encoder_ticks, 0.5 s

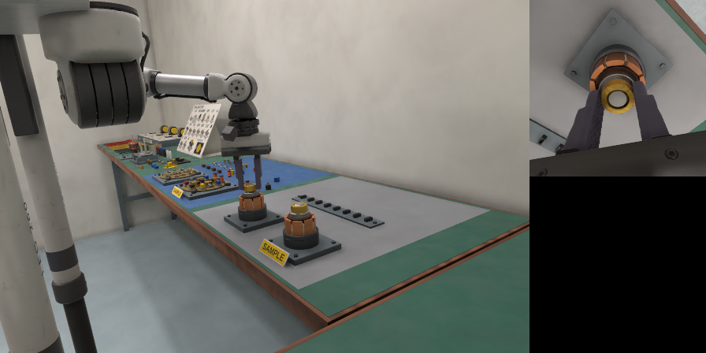R joints -99 97 95 136 89 82 85, 527 176 95, 0 0 -100, -85 52 0, 31. Torso joints 629. Base. Camera 224 -599 305, 40 89 -23, 90 -42 -8
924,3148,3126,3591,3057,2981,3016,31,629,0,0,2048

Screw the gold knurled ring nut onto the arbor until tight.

923,3144,3121,3592,3058,2988,3804,0,627,0,0,2048
